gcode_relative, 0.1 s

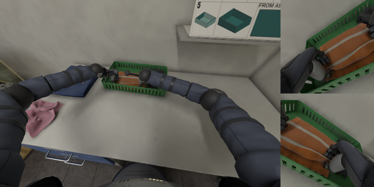R 660 -7 417, 11 11 -99, 98 -16 9, 17, tips 15 34 124, 21 66 125, 4 65 125, -12 61 122, -28 63 109. L 692 181 418, 7 -14 -99, -98 15 -9, 27, tips 15 -26 124, 21 -67 125, 4 -67 125, -12 -68 122, -28 -69 109. Base. Head 0 49. Camera 128 0 923, 66 0 -75, 0 -100 0

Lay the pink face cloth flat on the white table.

T1 G91 G1 X-1.1 Y0.1 Z0.4 A0.2 B0.5 C0.0 S16.8
T2 G91 G1 X-0.5 Y0.5 Z0.9 A0.0 B0.3 C0.0 S26.7
